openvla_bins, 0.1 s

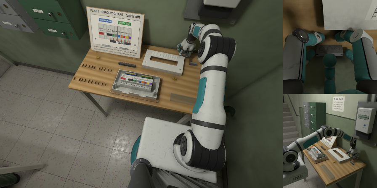R 356 -344 994, 6 25 97, -35 -90 25, 47, tips 0 -30 146, 29 -10 146, 25 35 147, 12 -17 93, -41 -13 146. Base. Camera 760, 0 -44 -90

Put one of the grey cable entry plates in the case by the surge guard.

128 128 128 128 128 128 64 128 128 128 128 128 128 128 128 128 128 128 128 128 128 128 128 128 128
